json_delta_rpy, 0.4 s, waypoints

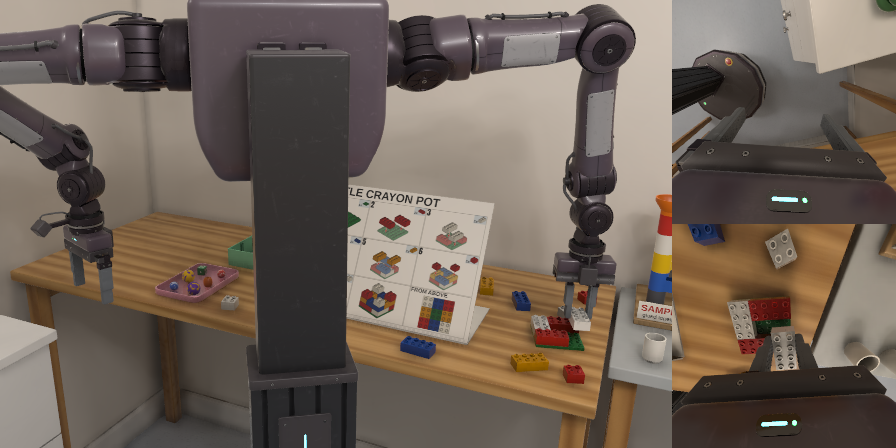R 113 -602 67, -1 1 -100, -30 -95 0, 30. L 232 366 134, 0 0 -100, 82 57 0, 110. Base. Camera -1033 104 663, 94 -16 -31, -17 -99 1

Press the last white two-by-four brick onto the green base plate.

{"right": {"position": {"x": 1.2, "y": -2.6, "z": -10.2}, "rotation": {"roll": -0.2, "pitch": -0.3, "yaw": -1.3}, "grip": 0.18}, "left": {"position": {"x": -0.4, "y": 0.4, "z": -0.1}}, "base": {"forward": 0.0, "left": 0.1, "turn_left": 0.0}}
